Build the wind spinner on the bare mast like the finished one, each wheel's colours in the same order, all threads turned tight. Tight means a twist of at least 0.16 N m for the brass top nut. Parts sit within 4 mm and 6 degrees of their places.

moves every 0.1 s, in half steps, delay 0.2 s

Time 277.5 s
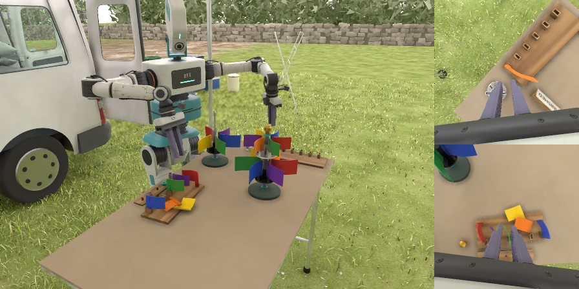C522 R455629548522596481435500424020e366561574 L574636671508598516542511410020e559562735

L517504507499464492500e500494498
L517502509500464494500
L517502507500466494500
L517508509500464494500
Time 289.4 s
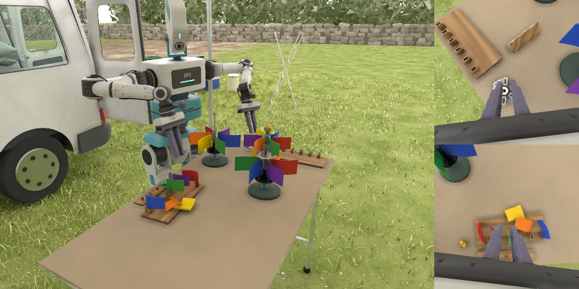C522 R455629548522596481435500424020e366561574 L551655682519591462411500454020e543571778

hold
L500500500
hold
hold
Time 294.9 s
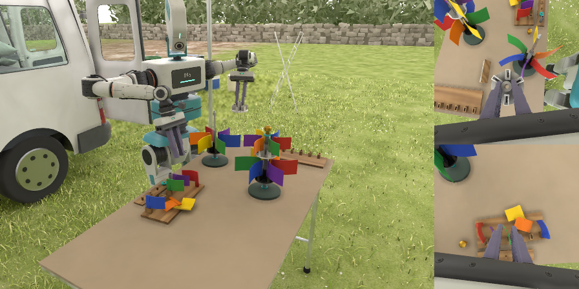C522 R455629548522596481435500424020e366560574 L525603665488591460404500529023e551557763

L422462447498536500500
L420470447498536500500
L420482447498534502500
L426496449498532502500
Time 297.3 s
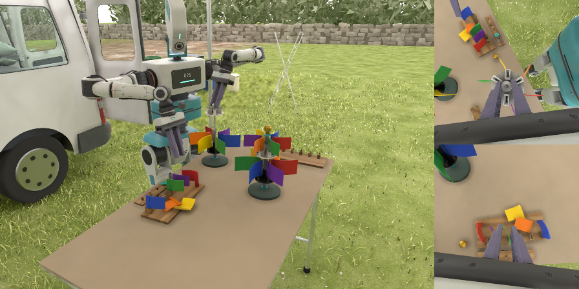C522 R455629548522596481435500424020e366561574 L491601642468591472433500574023e555546723

L500524500
L500552500
L500574500
L500584502e508532495
L500576502e506526496
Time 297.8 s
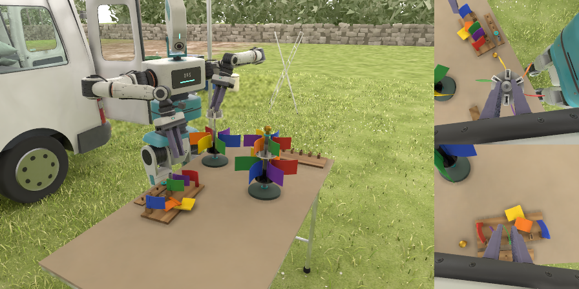C522 R455629548522596481435500424020e366561574 L491607642468591472433500574023e556548722

L500558500
L500530500
hold
hold
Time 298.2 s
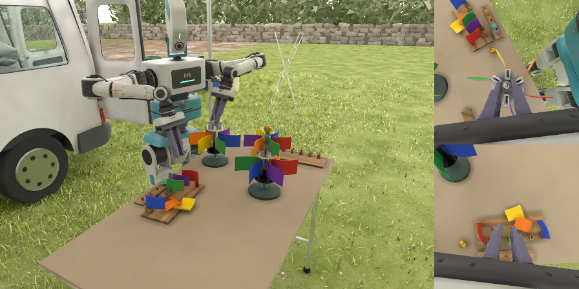C522 R455629548522596481435500424020e366561574 L491624643468591472433499574023e558555721

hold
hold
L500500500500500500515
hold
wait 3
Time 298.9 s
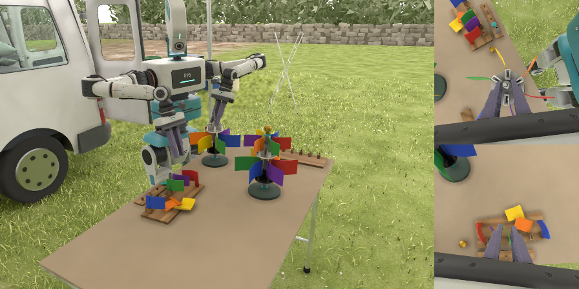C522 R455629548522596481435500424020e366561574 L491624643468591472433500574023e558555721

hold
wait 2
R497504508500492500511 L515488513
R493510517500482498500 L532476528
R492514525500474496500 L549464541
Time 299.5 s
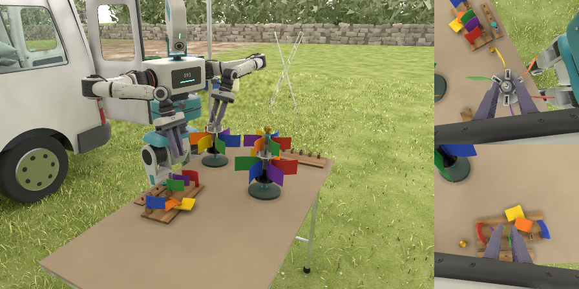C522 R455629548522596481436500423020e365561574 L492624643468591472433499574038e558555723

R490518529500470496500 L563458548
R488520531500466496500 L572458551
R486520533500466498500 L576458549
R486520533502466498500 L577460547e485502575
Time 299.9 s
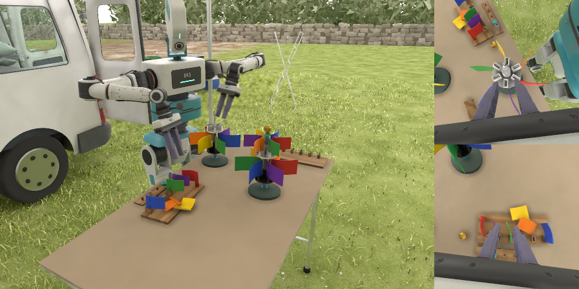C522 R453632554528595486453501412031e359564577 L504616652468591472433500574038e558556742

R486520533502466496500 L577460547
R486522531500466496500 L579462547
R486522531500466496500 L579462547
R486522533500466498500 L581462545
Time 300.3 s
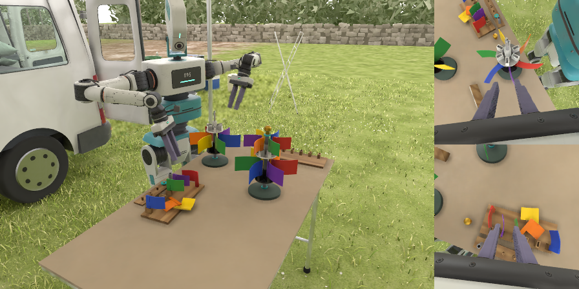C522 R450637561534594494478502403031e353566581 L521607663468590471433500574038e554558757

R486522533502466498500 L581464545
R486522533502466496500 L581464543
R486522533500466496500 L581464543
R484524533500466498500 L581464543
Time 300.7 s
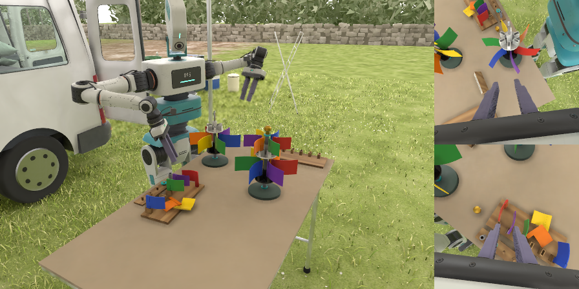C522 R447642568536593504504503400031e349568583 L539598673468590471433500574038e551559764

R484524533500466496500 L577466543e496490504
R486526531500466496500 L562472534
R484528531502466496500 L544480523
R484530531502466498500 L525490510
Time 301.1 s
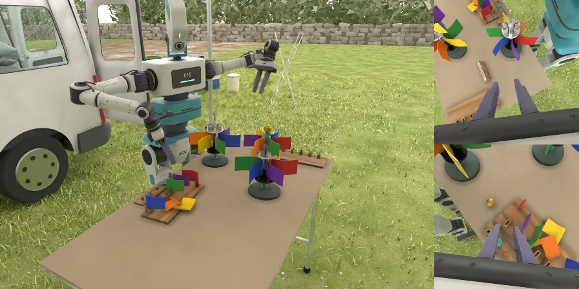C522 R443647576537592513530502405031e347569585 L556590683468590471433500574038e550558766

R484530531500466498500
R484534533500466496500
R484540531500468496500
R487544521500476498500
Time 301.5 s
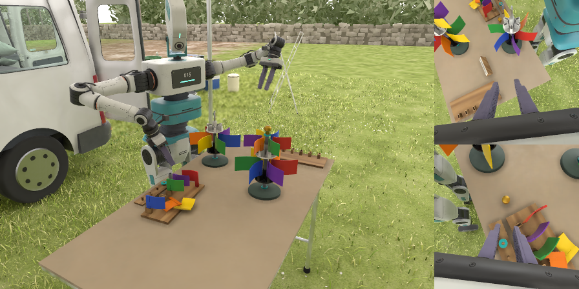C522 R440654583534591523554501416031e347570585 L560588685468591472433499574038e550558765

R493542513500486500500
R498526506500494500500
hold
hold
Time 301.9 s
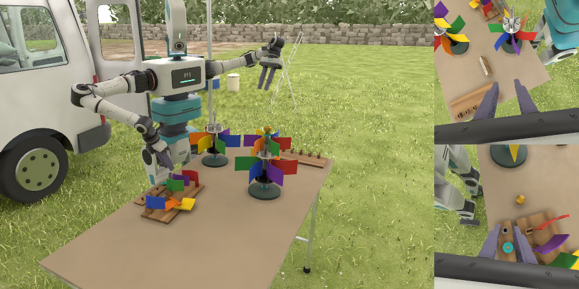C522 R438663587531591528567500426031e350571583 L560588685468591472433500574038e550558765

hold
R500514500
R502530500
R502544500
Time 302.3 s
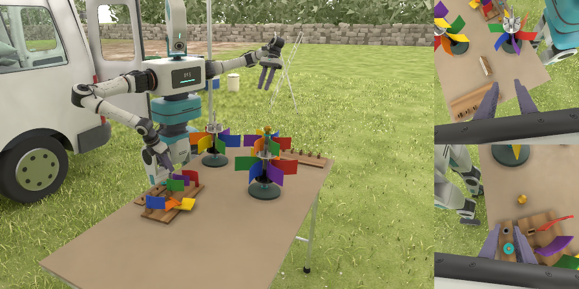C522 R438664587531591528567500426031e350571583 L560588685468591472433500574038e550558765

R502548500e521502483
R500544500
R500532498
R498518500
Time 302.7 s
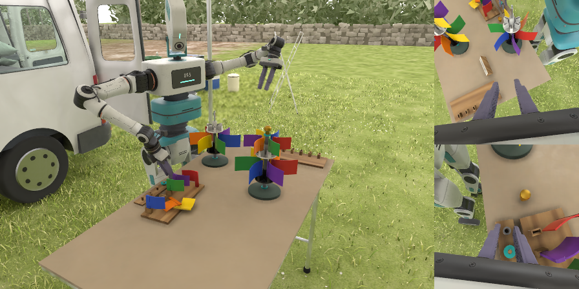C522 R438674587531591528567500426031e355572580 L560588685468591472433500574038e550558765

hold
hold
R500500500500500500469
hold
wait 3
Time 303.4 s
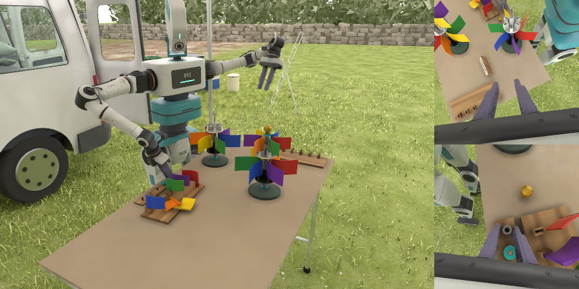C522 R438676587531591528567500426031e356573579 L560588685468591472433500574038e550558765

hold
hold
hold
hold
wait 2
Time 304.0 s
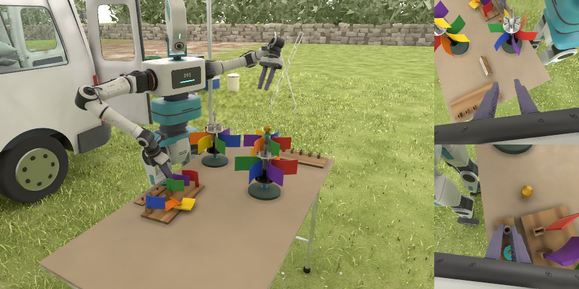C522 R438676587531591528567500426016e356573579 L560588685468591472433500574038e550558765

hold
R500474500
R502446502
R511424511500498500500 L500500502
R522412525
R535410536500496500500
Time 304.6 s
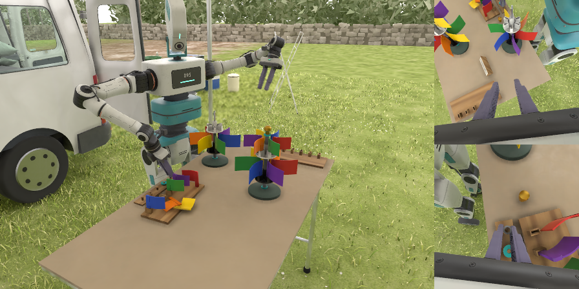C522 R438669588531591528567500426016e353572581 L560588685468591472433500574038e550558765

R541414543502494500500
R547420549502492500500
R552426553502492500500
R554428556502492500500
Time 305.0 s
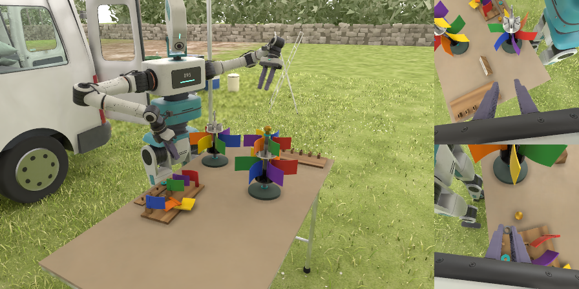C522 R448647597530591529570500429016e354569580 L560588685468591472433500574038e550558765

R554430556500492500500e558468470
R554432558500492498500e568462473
R556434558502492498500
R558434558502492500500
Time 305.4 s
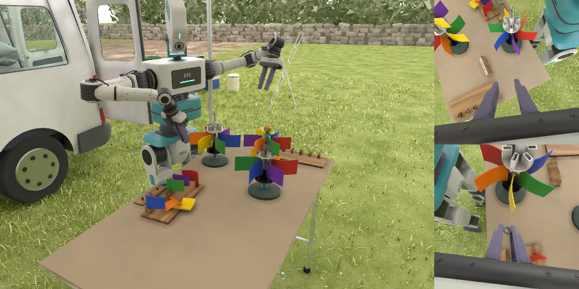C522 R459631610528591531574500433016e367562573 L560588685469591472433500574038e550558765

R558434558502492500500
R556434560502492498500
R556434560502492498500
R558436560500492498500e587448508
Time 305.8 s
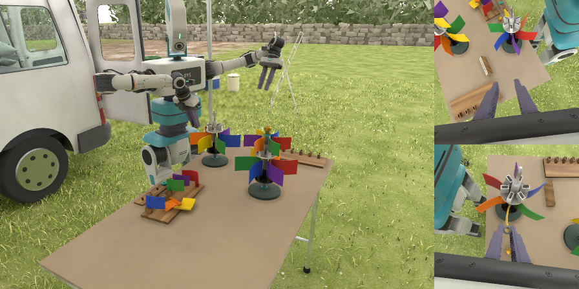C522 R472616623526591533578500438016e386553570 L560588685469591472433500574038e550558765

R560438560500492500500e585448514
R561446564502492500500e588458520
R560458562502492498500e582468522
R545488545
